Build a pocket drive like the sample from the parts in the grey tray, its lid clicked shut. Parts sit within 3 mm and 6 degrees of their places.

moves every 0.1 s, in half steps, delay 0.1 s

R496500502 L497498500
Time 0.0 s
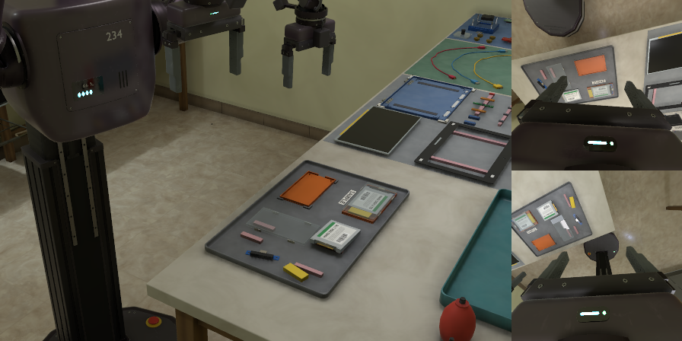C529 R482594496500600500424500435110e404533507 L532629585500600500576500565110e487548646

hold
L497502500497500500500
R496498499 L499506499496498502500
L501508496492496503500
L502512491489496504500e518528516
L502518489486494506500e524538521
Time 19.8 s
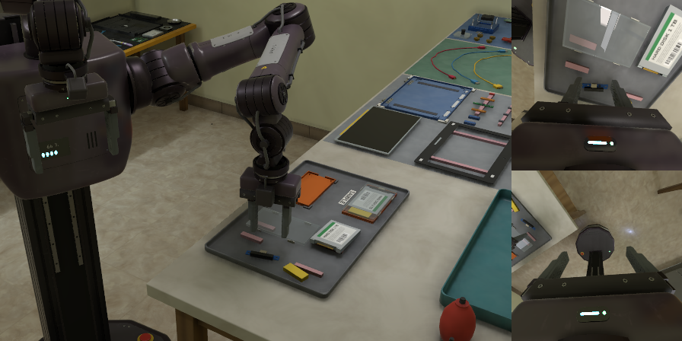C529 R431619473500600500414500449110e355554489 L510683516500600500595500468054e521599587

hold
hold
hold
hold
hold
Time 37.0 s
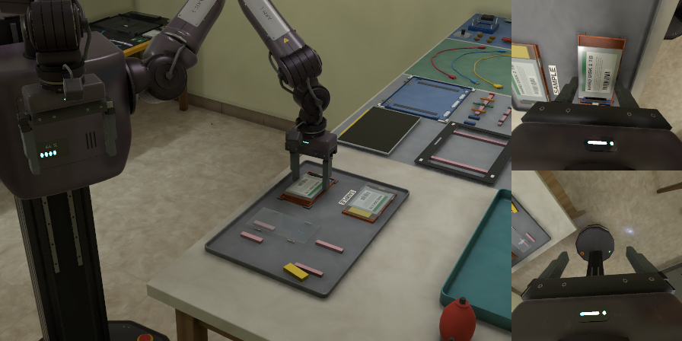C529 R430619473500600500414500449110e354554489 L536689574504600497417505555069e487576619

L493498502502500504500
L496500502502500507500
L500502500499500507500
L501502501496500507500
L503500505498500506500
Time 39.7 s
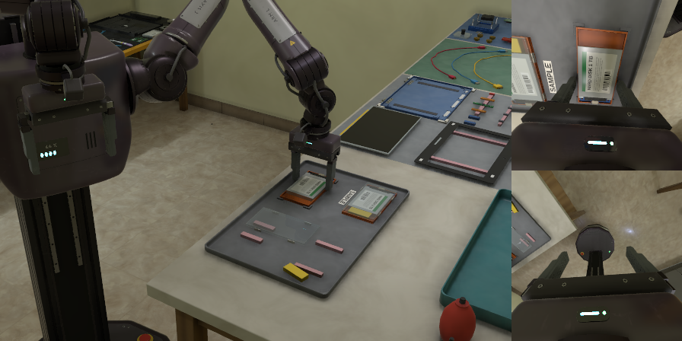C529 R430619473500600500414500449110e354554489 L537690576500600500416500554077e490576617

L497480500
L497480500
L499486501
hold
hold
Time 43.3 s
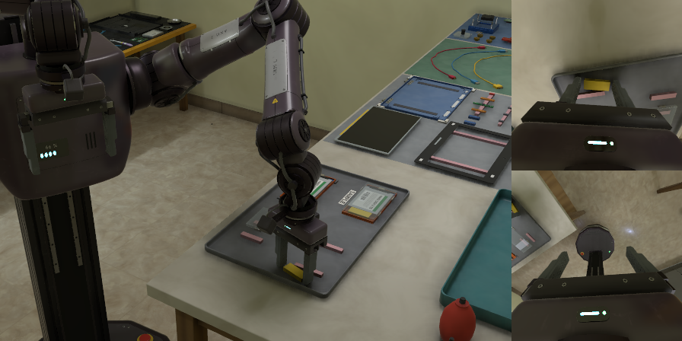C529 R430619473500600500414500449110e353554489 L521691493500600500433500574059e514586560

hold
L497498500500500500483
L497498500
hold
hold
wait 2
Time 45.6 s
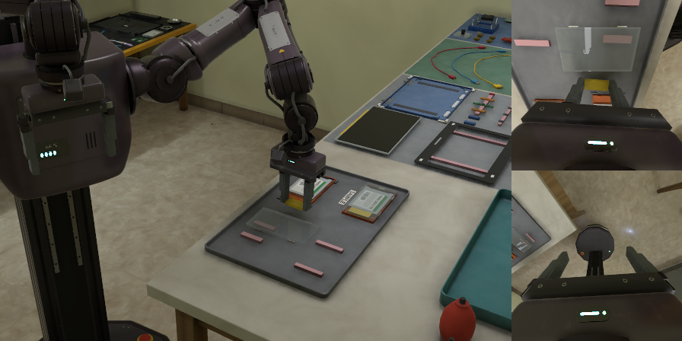C529 R430619472500600500414500449110e353554488 L525685547500600500419500559046e504591615

L500506548
L500502521
hold
L499498501500498500500
hold
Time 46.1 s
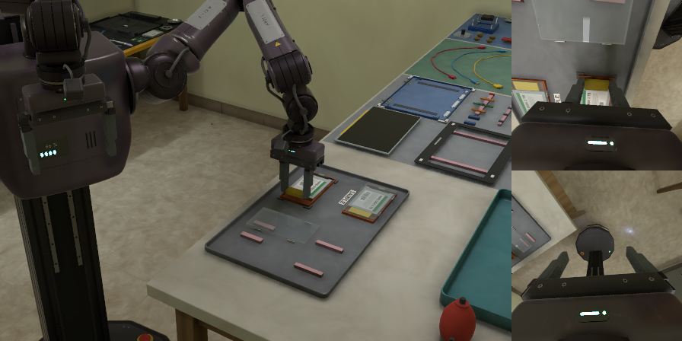C529 R430619473500600500414500449110e354554488 L526687559500600499416500555046e496585620

hold
L497498500
hold
hold
L497504500501500499500
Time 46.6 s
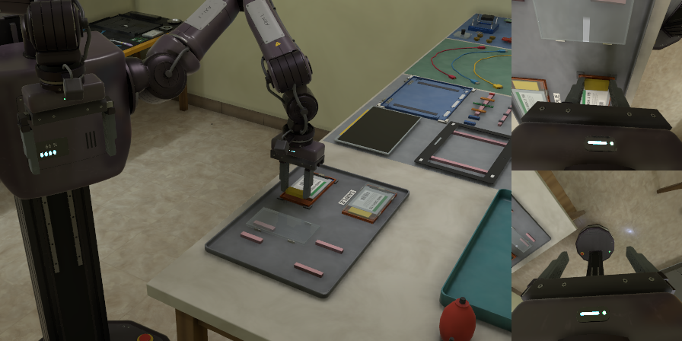C529 R430619473500600500414500449110e353554488 L526687559500600499416500554046e496585620

L497508500
L497508500503502500500
L499506501
L502502504500500500500
L502500507
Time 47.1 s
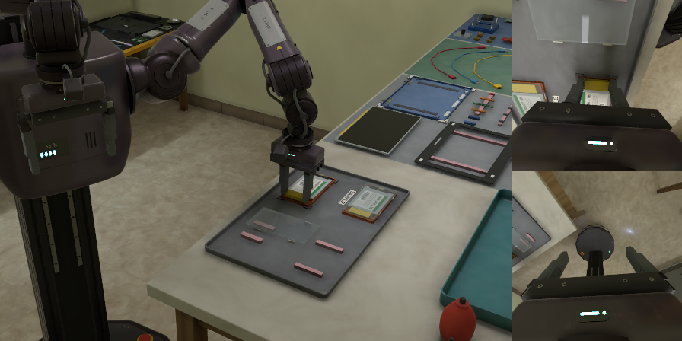C529 R430619473500600500414500449110e354554488 L526689559500600501416499555046e497586619

L500500506
L497504503
L497508500
L497508500
L497504500
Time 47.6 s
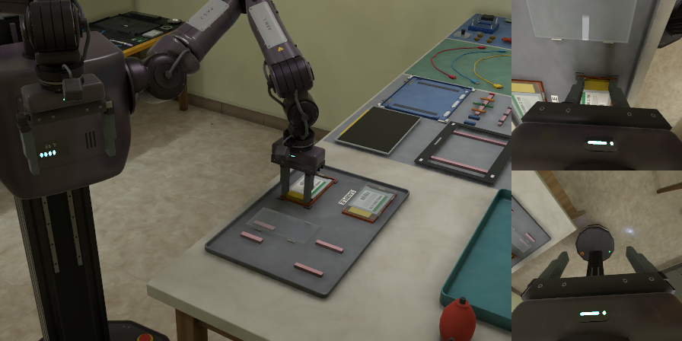C529 R430619473500600500414500449110e353554488 L526690560500600501416499555046e497586619

hold
hold
L497500500500500500510
L497500500500500500508
hold
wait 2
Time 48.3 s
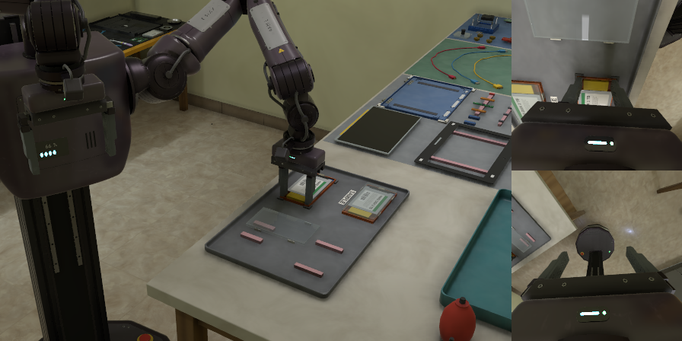C529 R430619473500600500414500449110e354554488 L526691560500600501416499555054e498586619

hold
L497496500
L497488500
L497482500
L497478500
L499482501
L499492501
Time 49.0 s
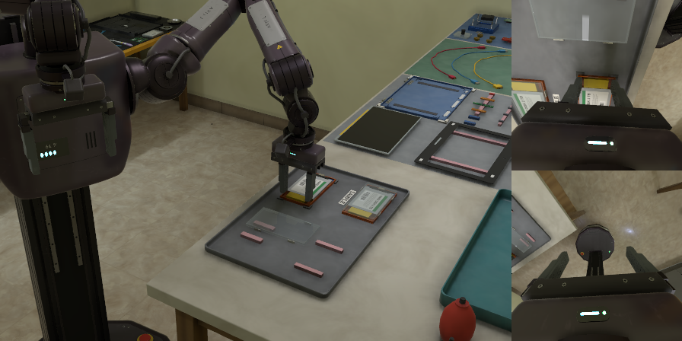C529 R430619473500600500414500449110e353554488 L526688560500600501416500555054e496585620

hold
hold
L497494500500500500529
L496488499500498500500
L494484495499486499500
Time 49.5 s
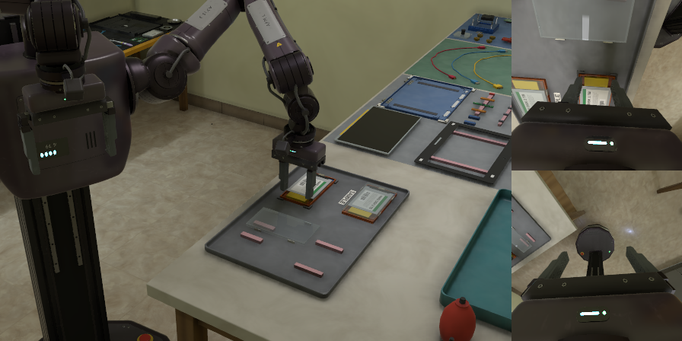C529 R430619473500600500414500449110e354554488 L526687560500600501416499555054e496585620

L492484485499470499500
L487488472500452500500
L485492463500436503500
L485496460499426501500e533524481
L483498458500424500500e528510474
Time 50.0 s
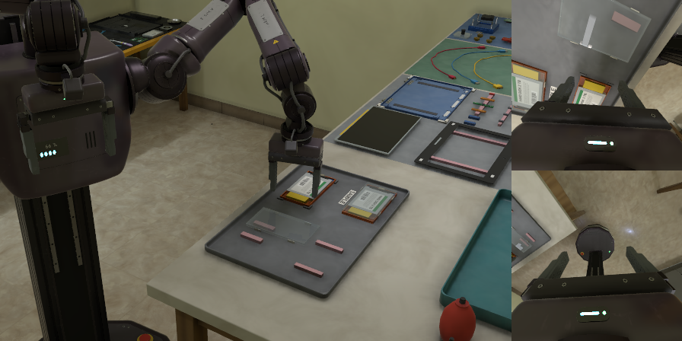C529 R430619473500600500414500449110e354554488 L524683554499600500402499522083e499588619

L483498458500424500500e527504470
L483500458499426501500e524500467
L483504458499426501500e527508470
L483508458499424501500e523502465
L485510460499428501500e522502463
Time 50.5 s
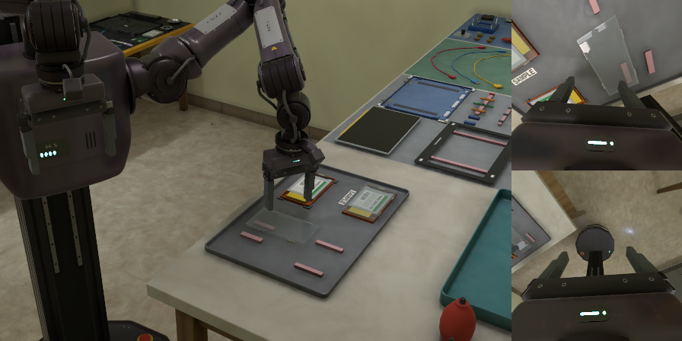C529 R430619473500600500414500449110e353554489 L520684542499600499412499452083e506590611

L484510464499436501500
L487508475499454501500
L492504488500474500500
L496502496500490500500
hold
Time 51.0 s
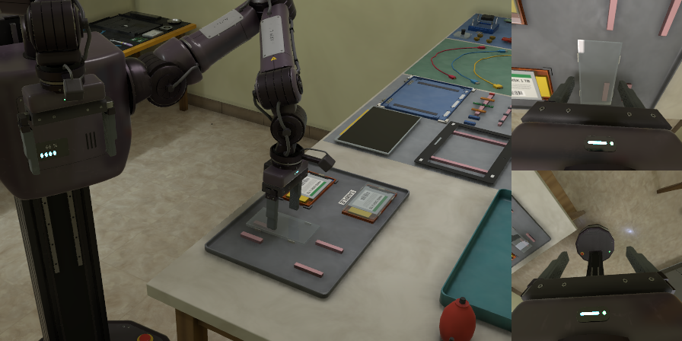C529 R430619473500600500414500449110e354554489 L517687534498600498447498415083e511592605

L499498501
hold
hold
L497502500503498497500
L499506499504498496500
L499514499
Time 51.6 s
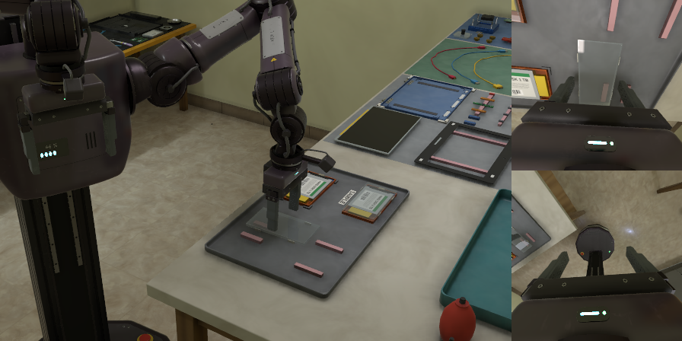C529 R430619473500600500414500449110e353554489 L518687534499600499448498414083e512592604

L500518500
L499514501
L497508503
hold
hold
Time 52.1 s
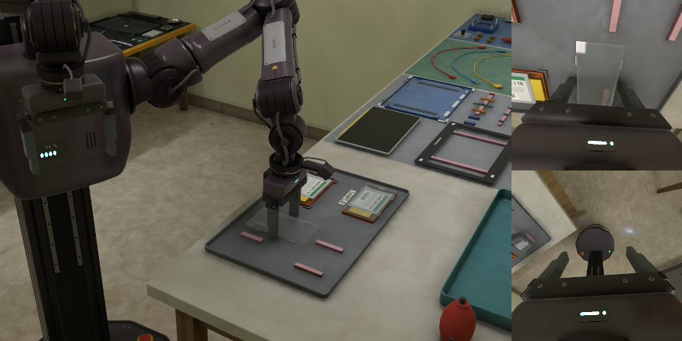C529 R430619473500600500414500449110e354554489 L518691533500600500448500414083e513592602

L497498500
hold
L499498501500500500481
hold
hold
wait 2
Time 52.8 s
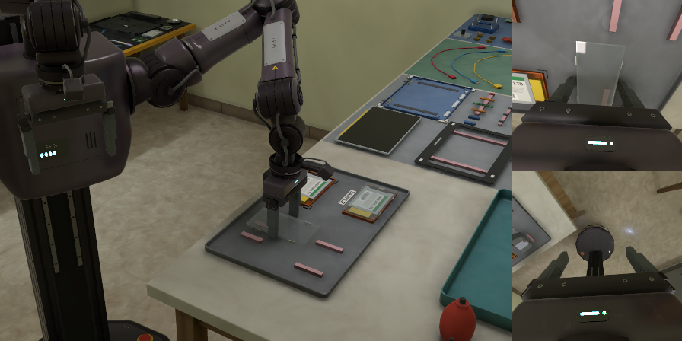C529 R430619473500600500414500449110e353554489 L518691533499600500448500414079e513592602

hold
hold
L497490500
L497478503499498499500
L502468513500486497500
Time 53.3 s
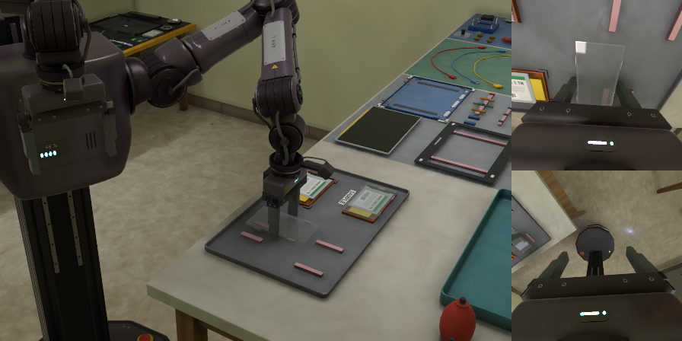C529 R430619473500600500414500449110e353554489 L518690533500600500449500414074e513592602

L506464527500472500500e477480525
L514474544499454499500e467474535
L521486558500438497500e464482543
L525494565499430499500e463492548
L525496565499428499500e462492543
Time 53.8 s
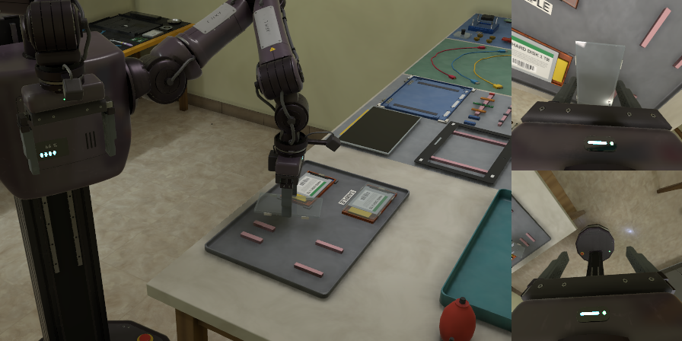C529 R430619473500600500414500449110e353554489 L522684544501600499487499401074e505588611

L524498567499428499500e461488538
L522500565499428499500
L524502564497428497500e464500535
L525506565497428497500e467506535
L522508562496432499500
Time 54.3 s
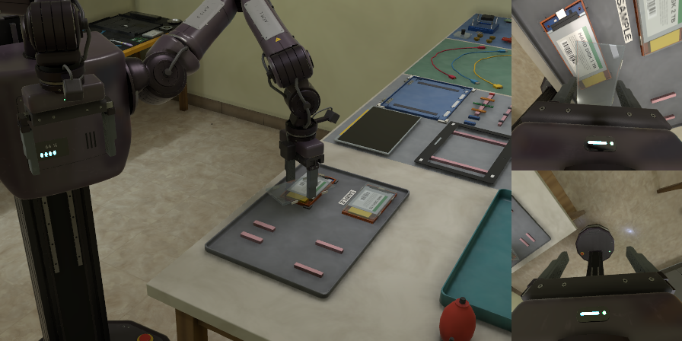C529 R430619473500600500414500449110e353554488 L529685562504600497555496416074e494586623

L519510557497440500500
L514508539499458499500
L507504519500476500500
L501500508500490500500
hold
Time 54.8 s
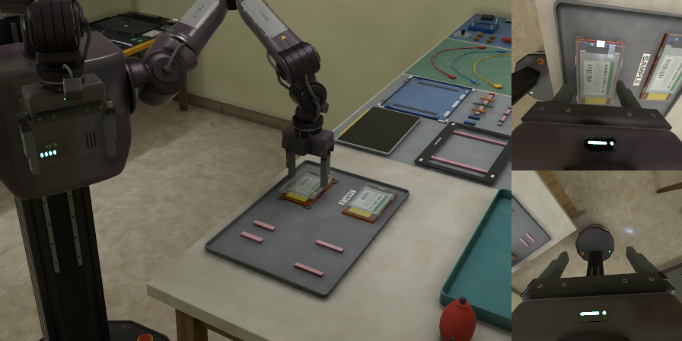C529 R430619473500600500414500449110e354554488 L534687573505600497584495446074e488586628

hold
hold
hold
L497504500
L499508499499500499500
L499508499
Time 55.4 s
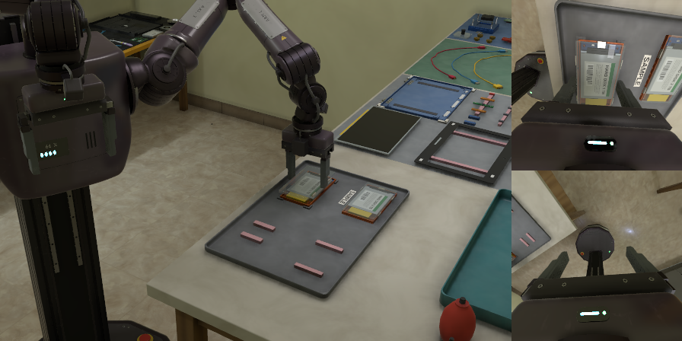C529 R430619473500600500414500449110e354554489 L534688573505600497584494446074e488586628

L497506500
L500502500
L503500497
L501502499502500504500
L500502500503500505500
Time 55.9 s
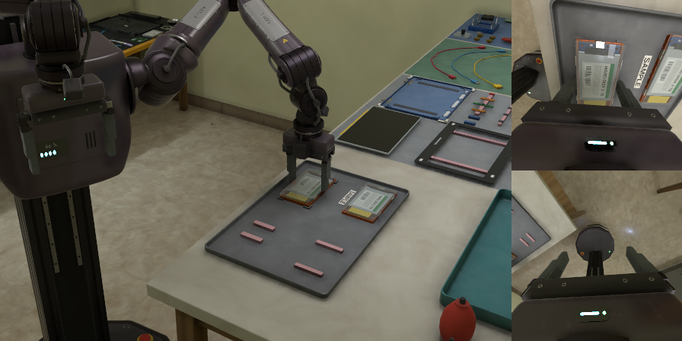C529 R430619473500600500414500449110e354554489 L534689573504600497584495446074e489587628

L500502500503500505500
L497502500503500505500
L497502503
L497500503
hold
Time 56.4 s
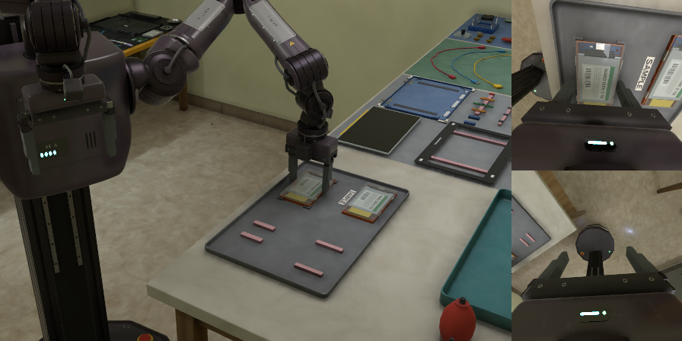C529 R430619473500600500414500449110e354554488 L535690573500600500584500446074e492588625

hold
L497504503
L497510503
L497514503
L499518501
L499520501
L499520501
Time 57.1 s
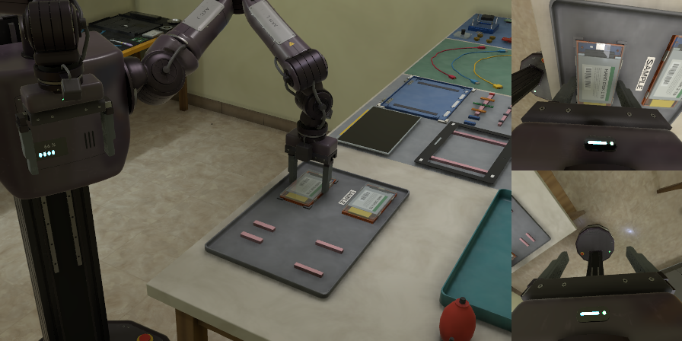C529 R430619473500600500414500449110e354554488 L535690573500600500584500446074e493588625

hold
hold
L497514503
L497508503
L497504503
L497500503
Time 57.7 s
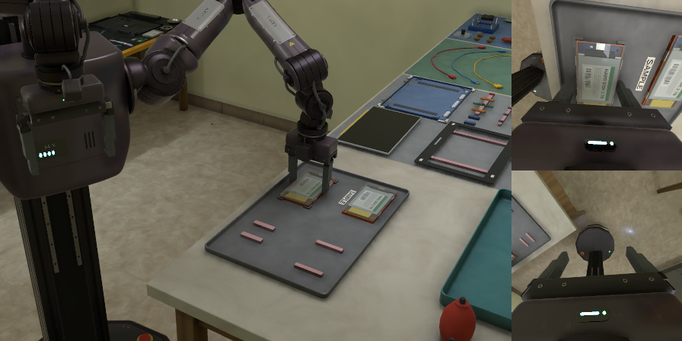C529 R430619472500600500414500449110e354554488 L535690573500600500584500446074e493588625

L497498503
hold
hold
hold
L497498500500500500512
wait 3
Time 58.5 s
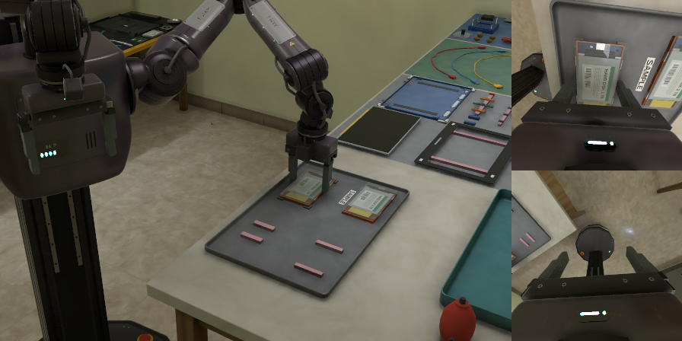C529 R430619473500600500414500449110e354554489 L535690573500600500584500446074e492588626

hold
hold
L497494500
L496484502
L495464506
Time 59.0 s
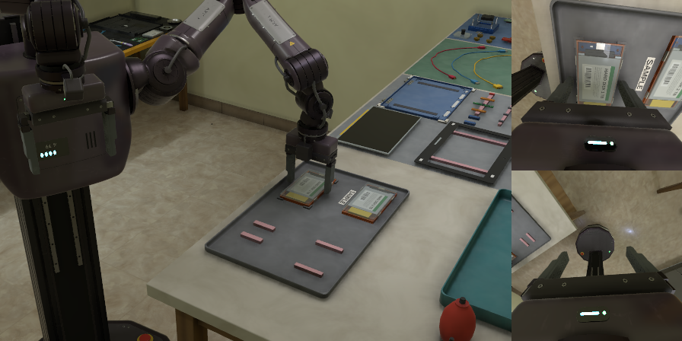C529 R430619473500600500414500449110e354554489 L535690573500600500584500446086e492588626

L489440512
L480424520
L471420530
L472434531
L479458524
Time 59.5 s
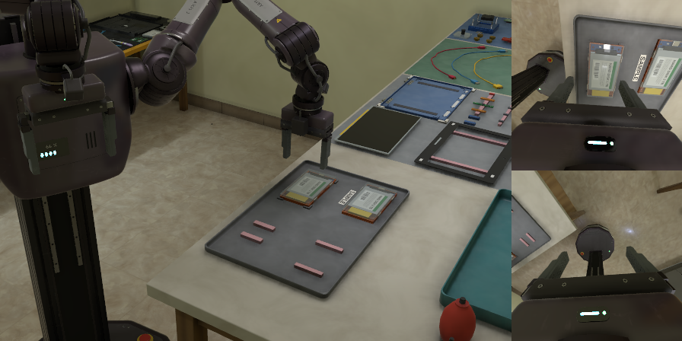C529 R430619473500600500414500449110e353554489 L531674577500600500584500446086e481582629

L488480513
L495492506
hold
hold
hold
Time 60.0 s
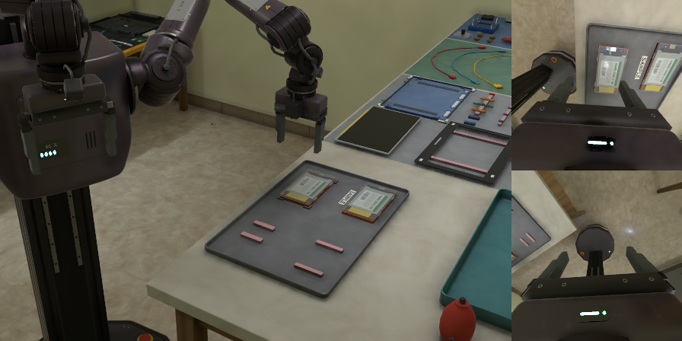C529 R430619473500600500414500449110e354554489 L528668580500600500584500446086e475580630

hold
hold
hold
hold
hold
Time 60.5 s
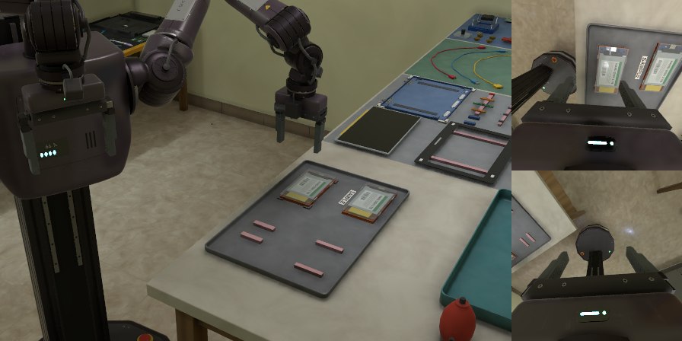C529 R430619473500600500414500449110e354554489 L528668581500600500584500446086e475580630

hold
hold
hold
hold
hold
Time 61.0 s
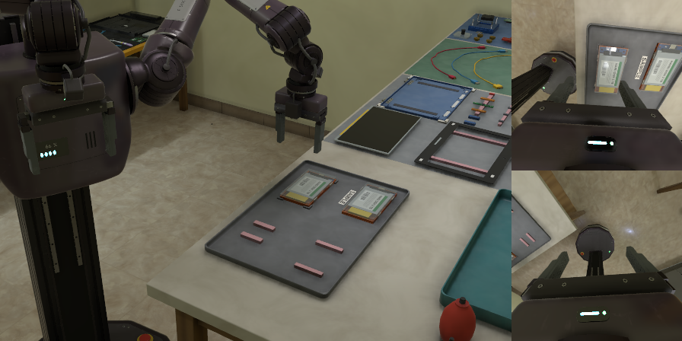C529 R430619473500600500414500449110e354554489 L528668581500600500584500446086e475580630

done
